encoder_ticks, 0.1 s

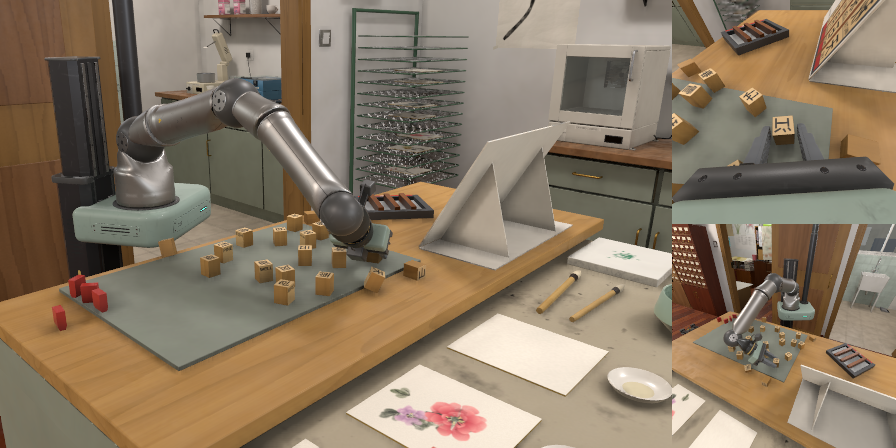R joints 26 67 -11 57 58 89 48, 659 -173 33, 14 80 -59, 99 -17 0, 37. Torso joints 511. Base. Camera 835 -1341 468, -21 93 -30, 98 22 1
2341,2805,1924,2700,2711,3063,2599,37,511,0,0,2048

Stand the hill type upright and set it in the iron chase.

2341,2785,1924,2705,2708,3073,2611,37,511,0,0,2048
